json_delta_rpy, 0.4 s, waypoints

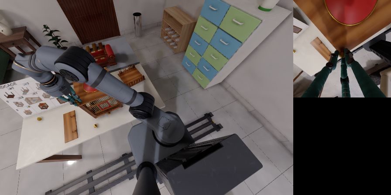R 454 426 297, -1 0 -100, 13 -99 0, 23. Base. Camera 0 141 873, 45 -20 -87, -41 -91 0

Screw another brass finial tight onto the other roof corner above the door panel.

{"arm": {"position": {"x": -1.6, "y": 1.6, "z": -2.0}, "rotation": {"roll": 0.0, "pitch": -0.1, "yaw": 0.0}, "grip": 0.13}}
